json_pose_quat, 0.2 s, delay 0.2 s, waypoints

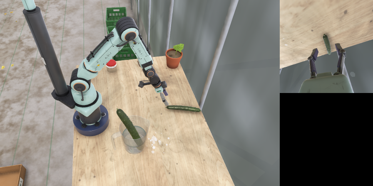R 281 -250 80, 24 -38 -89, 84 54 0, 54. Camera -386 -562 920, 55 39 -74, 58 -82 0
{"arm": {"position": [0.281, -0.250, 0.080], "rotation": [0.204, 0.467, 0.853, -0.113], "gripper": 0.054}}

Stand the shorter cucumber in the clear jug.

{"arm": {"position": [0.290, -0.265, 0.040]}}
